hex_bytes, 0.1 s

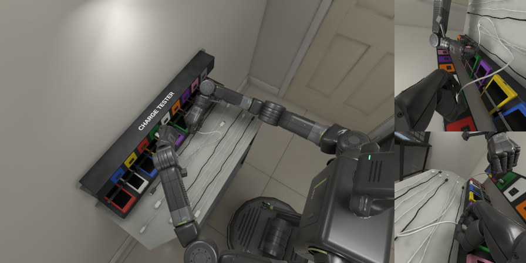R -18 995 539, -2 97 -23, -61 -19 -77, 0, tips 21 39 107, 19 53 110, 7 44 66, -10 42 59, -22 41 53. L -158 866 440, -59 71 39, -56 0 -83, 0, tips 17 -35 107, 18 -57 108, 6 -43 74, -10 -40 66, -22 -39 59. Base. Camera 1049, -1 88 48, 100 1 0

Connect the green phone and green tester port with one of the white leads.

800800800800800800FFF8008008008008008008008008008008008008008008007EE80480E800800800FFF80C7AD7E780D8447E78017FE7EE8018007F1800800800800800800
